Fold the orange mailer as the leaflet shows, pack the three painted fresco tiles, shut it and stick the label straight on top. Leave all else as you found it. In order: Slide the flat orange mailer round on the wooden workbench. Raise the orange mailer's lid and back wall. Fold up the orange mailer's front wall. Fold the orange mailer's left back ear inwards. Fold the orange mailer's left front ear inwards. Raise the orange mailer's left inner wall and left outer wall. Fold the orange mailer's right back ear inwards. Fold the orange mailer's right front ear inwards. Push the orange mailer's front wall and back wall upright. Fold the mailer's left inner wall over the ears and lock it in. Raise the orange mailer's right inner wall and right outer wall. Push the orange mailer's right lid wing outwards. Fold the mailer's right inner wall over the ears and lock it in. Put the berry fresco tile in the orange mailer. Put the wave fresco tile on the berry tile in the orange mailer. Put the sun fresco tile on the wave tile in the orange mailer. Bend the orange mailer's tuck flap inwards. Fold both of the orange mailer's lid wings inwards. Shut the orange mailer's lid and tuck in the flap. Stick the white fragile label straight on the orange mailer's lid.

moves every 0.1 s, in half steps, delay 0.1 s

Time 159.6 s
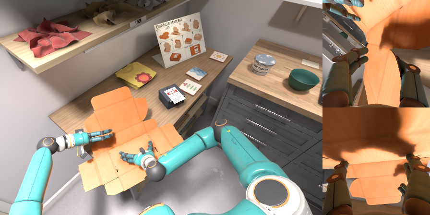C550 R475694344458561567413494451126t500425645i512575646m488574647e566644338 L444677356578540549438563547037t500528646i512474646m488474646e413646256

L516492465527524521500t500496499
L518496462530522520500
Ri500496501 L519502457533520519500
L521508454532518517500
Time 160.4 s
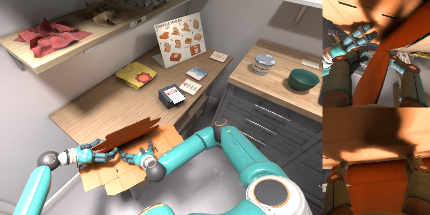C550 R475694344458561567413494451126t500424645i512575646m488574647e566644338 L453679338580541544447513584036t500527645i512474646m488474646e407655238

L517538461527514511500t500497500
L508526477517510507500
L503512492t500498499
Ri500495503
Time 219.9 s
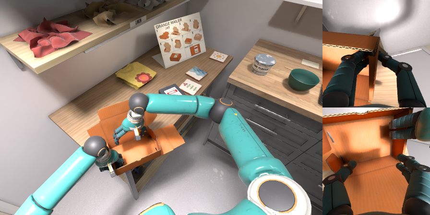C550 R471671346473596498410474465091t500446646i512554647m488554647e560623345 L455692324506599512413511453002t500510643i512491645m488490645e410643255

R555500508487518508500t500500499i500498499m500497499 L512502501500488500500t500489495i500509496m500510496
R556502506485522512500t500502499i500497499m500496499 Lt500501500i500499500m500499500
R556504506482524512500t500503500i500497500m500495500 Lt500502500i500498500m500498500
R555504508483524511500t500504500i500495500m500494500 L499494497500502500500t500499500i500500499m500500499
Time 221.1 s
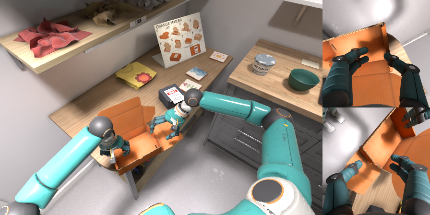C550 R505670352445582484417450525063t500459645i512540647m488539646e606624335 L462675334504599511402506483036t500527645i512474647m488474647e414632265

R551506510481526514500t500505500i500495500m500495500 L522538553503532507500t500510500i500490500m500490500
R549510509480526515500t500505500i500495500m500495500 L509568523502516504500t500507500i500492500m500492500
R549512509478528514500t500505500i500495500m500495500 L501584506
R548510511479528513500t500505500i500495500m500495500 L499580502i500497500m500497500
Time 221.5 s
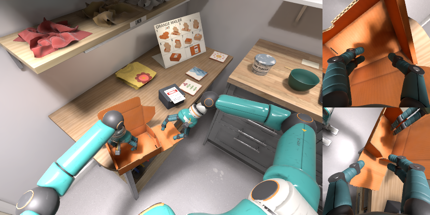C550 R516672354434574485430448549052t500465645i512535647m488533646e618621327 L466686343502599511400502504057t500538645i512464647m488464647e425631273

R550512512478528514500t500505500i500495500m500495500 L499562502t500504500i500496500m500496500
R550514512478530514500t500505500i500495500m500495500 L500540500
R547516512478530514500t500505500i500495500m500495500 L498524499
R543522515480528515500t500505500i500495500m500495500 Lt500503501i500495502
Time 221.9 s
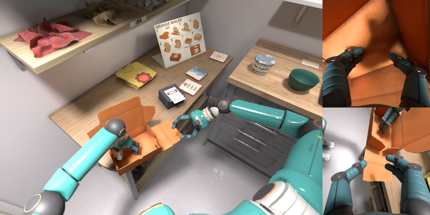C550 R527674357424564490449451571040t500471646i512529647m488527646e627619318 L466694344503599512400502504061t500540645i512463645m488460647e427636272

R536526515481526514500t500505500i500495500m500495500 Li500494502
R531530511479526513500t500505500i500495500m500495500 Lt500503501i500493502
R525536512481526514500t500505500i500495500m500495500 Li500492502
R522542510482526512500t500505500i500495500m500495500 Lt500504501i500491503
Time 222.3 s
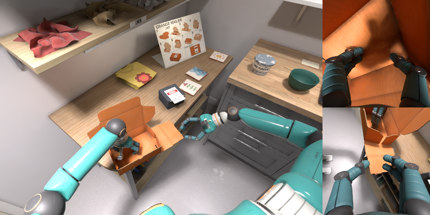C550 R535680360416555497471460587028t500477645i512523647m488521646e632623311 L466694344502599512400502504062t500540645i512463645m488459647e427636272

R522544510482526512500t500505500i500495500m500496500e509534472 Li500490503
R521542509483524511500t500504499i500496499m500497499e507532476 Li500489503
R513526506490514508500t500519492i500485495m500486495e504522483 Lt500505501i500488503
Rt500507497i500494498m500495498 Li500487502
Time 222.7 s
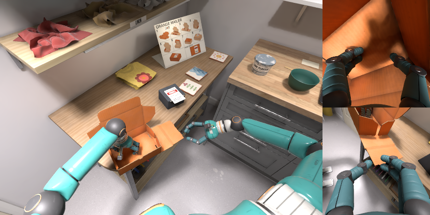C550 R539688361413548505488469594018t500482645i512518647m488517646e634631305 L466694344503599512400502504062t500540645i512463646m488459647e427636272

Rt500516493i500487495m500487495 Li500486502
Rt500490505i500506503m500506503 Lt500506501i500485502
R498500503t500489505i500507503 Li500484502
Li500483502
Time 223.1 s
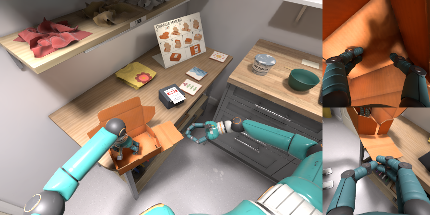C550 R540689361412547506491470595000t500495641i512508643m488507643e635632304 L466694344503599512400502504062t500540645i512463646m488459647e427636272

R499514504m500504501 Lt500507501i500482502
R501536506500502500500
R500552507 Lt500508501i500481502
R498556506500502500500 Li500480502
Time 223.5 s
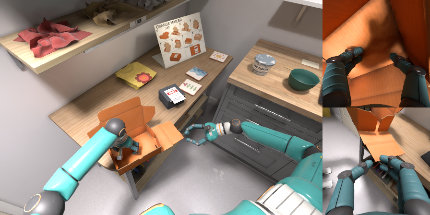C550 R540693362412547507491470595015t500483645i512515646m488516646e634635304 L466694344503599512400502504062t500540646i512463646m488459647e427636272

R492556504
R484554502 Lt500507500i500479501
R469544496 L500526500
R451526491 Li500479501
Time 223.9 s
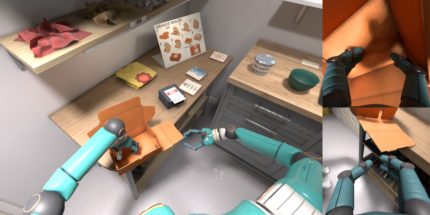C550 R538705362412547507492470595015t500483645i512515646m488516646e629645303 L466694344503599512400502504065t500543646i512462647m488459647e427636272

R455496492e492494516 Li500478500
R481458499498498499500
R499436504506488499500 Lt500504500
R501434503517472499500 Lt500495500i500501501m500505500
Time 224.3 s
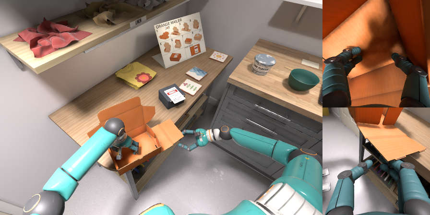C550 R530702360412547506490469595015t500483645i512515646m488516646e627644306 L465694344503599512400503504070t500545646i512456647m488459647e427636272

R493440503526460501500 Lt500479497i500518499m500515498
R489446502531456501500 Lt500463490i500531494m500527494
R484452502532456502500 Lt500458487i500535493m500527493
R482460502534458503500i500501501e480492530 Lt500479493i500526496m500512497
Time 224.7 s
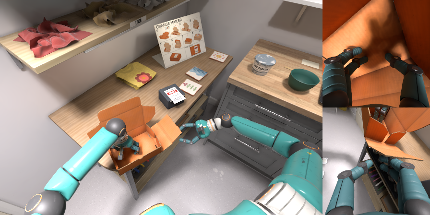C550 R529689360412547490465451580015t500483645i512515646m488516646e627639310 L467695344504599511400504505030t500520641i512466644m488479643e427636272

R476462500534458503500 Lt500527507i500488504m500478504
R474466499533460505500 Lt500536510i500472507m500472506
R472470498533460508500i500501500 Li500467507m500476504
R469476499533460508500 Lt500523504i500469504m500488501
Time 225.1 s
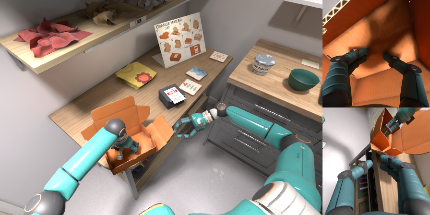C550 R524681359416548476447432550016t500483645i512516647m488516646e622638317 L466695344503599512400502504042t500528643i512473644m488465646e427636272

R465478498535462509500 Lt500519502i500470502m500496500
R463478497534462511500 Lt500516502i500470502
R460478495534462511500 Lt500513501i500473501
R452482492535462509500 Lt500509500i500475500
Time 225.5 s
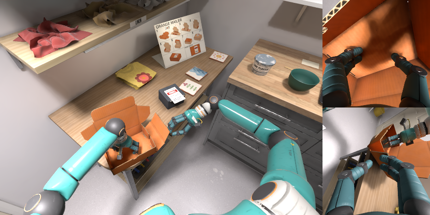C550 R517675358421550465443419513015t500483645i512515646m488516646e614640322 L466694344502599512400502504069t500545646i512461646m488459647e427636272

R446486490536462507500i500502500
R446486490536462507500 Lt500503500
R450490488532470500500i500503501 Lt500501500i500486500
R452496482523486484500e472476527 Lt500499500i500490501
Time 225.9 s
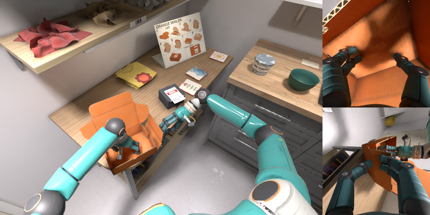C550 R507672356429556458450417475014t500483645i512514645m488514646e605642328 L466694344503599512400502504078t500549646i512449646m488459647e427636272

R460504480519498472500i500505502m500503501 Lt500498500i500492501
R468508483519502467500 Lt500498500i500495501
R473510487519502467500m500503501 Lt500497501i500497501
R478510490518502466500i500503501m500502501 Lt500496501i500499502
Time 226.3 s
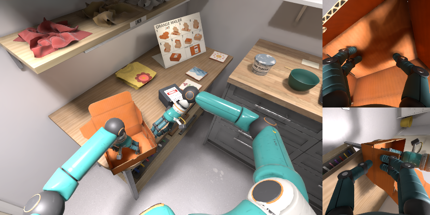C550 R500672352441572464438431462016t500483645i512516647m488515646e599636334 L466694344503599512400503504077t500548645i512448647m488459647e427636272

R486516496511502476500 Lt500495501i500501502
R497526501502502494500 Lt500494500i500503501
R507532504496500507500t500499500i500504501m500503501 Lt500493500i500505501
R508534506493500510500 Lt500491500i500507501
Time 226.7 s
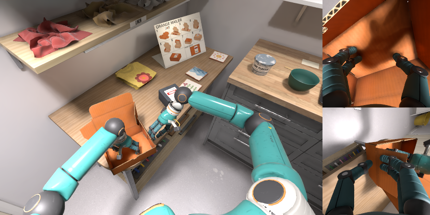C550 R499676351452582471430443457016t500483645i512516646m488516646e594633337 L466694344503599512400503504077t500548646i512449647m488459647e427636272

R507526504494502508500 Lt500490500i500509501
Lt500489500i500511501
Lt500488500i500513501
Ri500502501 Lt500488500i500514501
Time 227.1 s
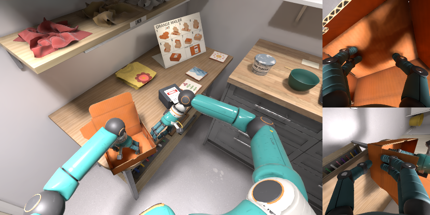C550 R500679352447579469433439459018t500482645i512518647m488517647e597636335 L466694344503599512400503504075t500547645i512450647m488459647e427636272

Li500516501
R510498507494502506500i500501501 Lt500489500i500517501
R528486516489504517500 Lt500490499i500518500
R544480527486504522500i500501500m500501500 Lt500490499i500520500
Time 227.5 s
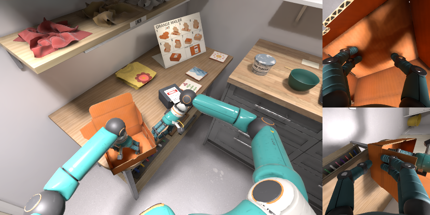C550 R501679352446578467434437460018t500482645i512518647m488517647e598637334 L466694344503599512400503504071t500543646i512451647m488459647e427636272

R553488533487502520500m500500499 Li500521499
R553500536490500515500i500500499m500499499 Li500522499
R552510537494500508500 Li500521499
R552516537e513494494 Lt500495500i500518499
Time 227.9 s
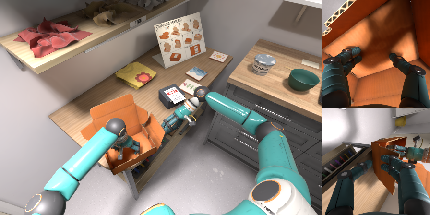C550 R512676360434565462444424468018t500482645i512518647m488517646e604638330 L467694344503599512400503504063t500538645i512459646m488459647e427636272

R553518536i500499500e511490498 Lt500497501
R556516535t500498500i500501500m500501500 Lt500498501i500514500
R556512535 Lt500499501i500511500
R544494532492508494500t500493500i500507500m500507500 Lt500500501i500508501
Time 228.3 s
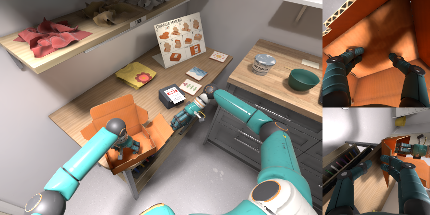C550 R525679368434564462444423468019t500481645i512518647m488518646e607637329 L467694344503599512400502504059t500538645i512465646m488459647e427636272

R519466525478526486500 Lt500500501i500507501
R500444522468538479500t500493500i500507500m500507500 Lt500501501i500505501
R492440519465540477500t500492500i500508500m500508500 Li500504501
R483442522465542477500i500507500m500507500 Lt500502500i500502501
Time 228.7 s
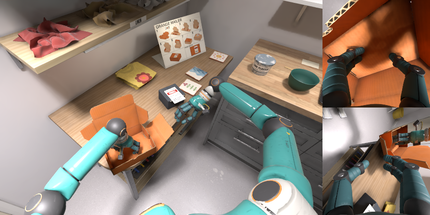C550 R529670373434565464432427494034t500474646i512525647m488525646e608632331 L467694344503599512400502504059t500538646i512466646m488459647e427636272

R472444524463542476500t500491500i500510500m500510500 Lt500503500i500501501
R462446525463542476500t500494500i500506500m500506500 Li500500502
R456448526463542476500t500489500i500511500m500511500e465462527 Lt500504501i500498502
R444450525465542477500t500494500i500506500m500506500 Lt500505501i500497502
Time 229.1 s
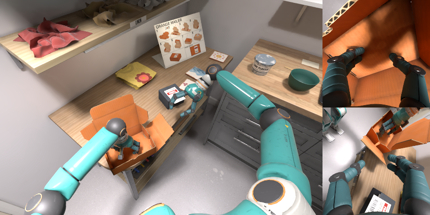C550 R522658377435568466424445534053t500464646i512534647m488534646e604624335 L467694344503599512400502504059t500539645i512466646m488459647e427636272

R426450528467542478500t500490500i500510500m500510500 Li500495502
R407460524470536480500 Lt500506501i500494502
R395472524475528483500t500495500 Lt500507500i500493502
R413484519483520489500 Li500491502
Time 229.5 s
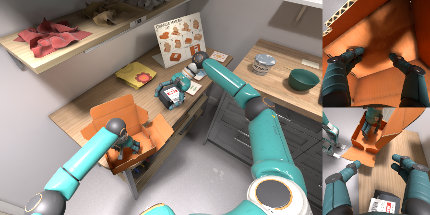C550 R505647382438571467430469565073t500454646i512544647m488544647e590618343 L467694344503599512400502504059t500538645i512465646m488459647e427636272

R457494510 Lt500508500i500490502
Lt500508501i500490502
R502502501 Li500489502
Li500488502
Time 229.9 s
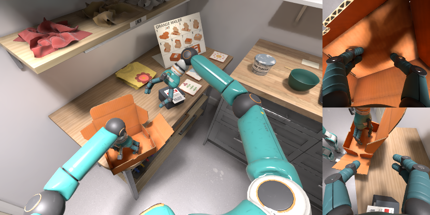C550 R497646384438572468434475570075t500453646i512545647m488545647e579616345 L466694344503599512400503504063t500541645i512464646m488459647e427636272

R488508497498500499500 Lt500507501i500487502
R471516486496502495500 Li500486502
R458520477497502491500 Li500485502
R453522476495500489500 Li500484502
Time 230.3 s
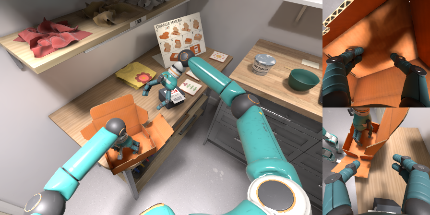C550 R494647382439572467434477571075t500453646i512545647m488545647e578617345 L466694344503599512400502504064t500542646i512464646m488459647e427636272

R452520475498496492500 Li500483502
R453518476503492495500 Li500483502
R453516476507488497500 Li500482501
R453516476510484499500e467498502 Lt500505500i500482501
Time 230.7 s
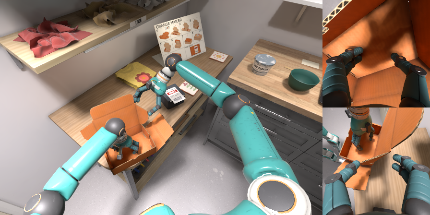C550 R483652375445576465430481568075t500453646i512545647m488545647e571618346 L466694344503599512400502504066t500543646i512462646m488459647e427636272

R461512483511478502500 Li500481501
R473506497511472505500 Li500481501
R487508506510466507500 Lt500503500i500481501
R490504508509464508500
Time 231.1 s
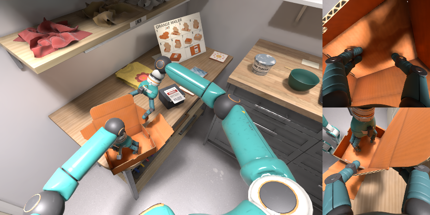C550 R476654372450578462419474552075t500453646i512545647m488545647e563618346 L466694344503599512400502504067t500544646i512461646m488459647e427636272

R490504508509464508500 Lt500502500i500480501
R488504507510464507500
R493504507512468508500 Lt500502500i500479501
R499502509514474514500 Lt500501500
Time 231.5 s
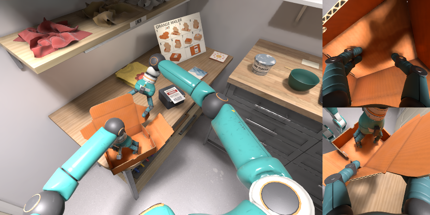C550 R474654373457578455410466527075t500453646i512546647m488545647e552616346 L465694344503599512400503504067t500544645i512461646m488459647e427636272

R508502510518478519500
R512502511520480523500t500501500 Li500479500
R511502512522478522500 Lt500501500
R507502512521476519500 Li500479500
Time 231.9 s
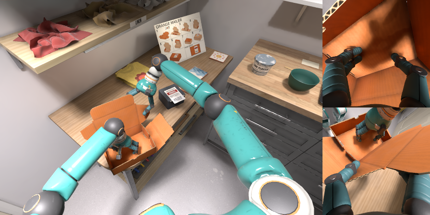C550 R475654374453578458413452508075t500453646i512546647m488545647e554617346 L465694344503599512400503504067t500543645i512460646m488459647e427636272

R502502508522474517500 Li500479500
R498502506523474513500i500499499
R498502506519480508500 Lt500501501
R498502503509490504500i500497500
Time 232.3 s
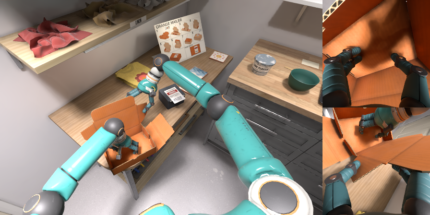C550 R476654376451579462421442481075t500454646i512547646m488545647e557618346 L465694344503599512400503504068t500543645i512458646m488459647e427636272

hold
Li500486501
Rt500500499 Lt500500501
Li500488501
Rt500499500i500498500
R499502504 Li500489501
Lt500499500i500490501
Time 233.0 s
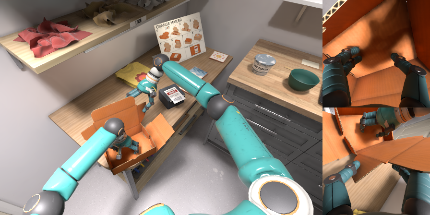C550 R475654376451579463422442478075t500453645i512546646m488545647e557618346 L465694344503599512400503504069t500543646i512454647m488459647e427636272

R499502504 Li500491501
Li500492501
Rt500501500 Li500493501
R501502503502496501500
R501502503509488504500 Li500494501
R499504504517480507500 Lt500498500i500495501
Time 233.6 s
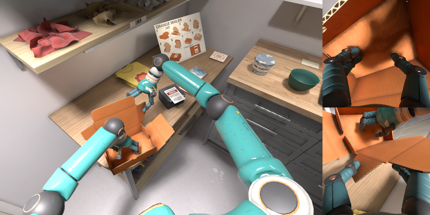C550 R475654376452579463422442477075t500453645i512545646m488545647e557618346 L465694344503599512400503504070t500543646i512455647m488459647e427636272

R494504506521476509500i500499500 Li500496501
R488502507518476509500 Lt500497500
R491500503510484507500 Li500497501
R494502501 Lt500496500i500498501
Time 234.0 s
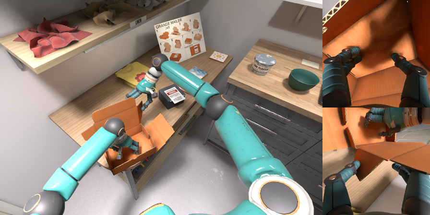C550 R474654377452581466431441457075t500453645i512545646m488545647e556618346 L466694344503599512400503504070t500544646i512455647m488459647e427636272

Ri500501500
R501502503498502499500t500501500 Lt500495500i500499501
R510502499487516494500e513496502 Li500500501
R518504498475532488500e522500503
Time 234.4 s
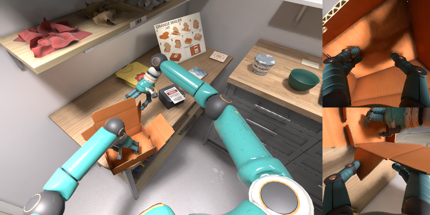C550 R474654377452581466432441455075t500453645i512544646m488545647e555618346 L466694344503599512400503504070t500544646i512455646m488459647e427636272

R518504498468538486500i500501500e518504502 Lt500494499i500501501
R512504496467538485500 Li500502502
R505502496467538481500 Lt500493500i500502502
R499502494470534480500 Li500502502
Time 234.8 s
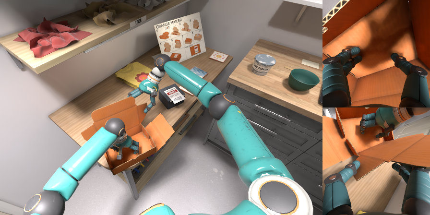C550 R477655376451579462420442483075t500453645i512545646m488545647e559618346 L466694344503599512400503504069t500543645i512456646m488459647e427636272

R495502497482520488500 Li500503502
hold
Li500504502
hold
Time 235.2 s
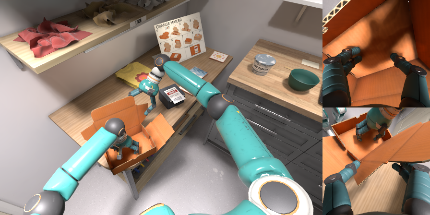C550 R477655375452577458413451509074t500453645i512545646m488545647e557618346 L466694344503599512400503504067t500542645i512456646m488459647e427636272

R504500505 Li500504502
R524492518 Li500505501
R545482533t500501500i500499500m500499500
R564476545
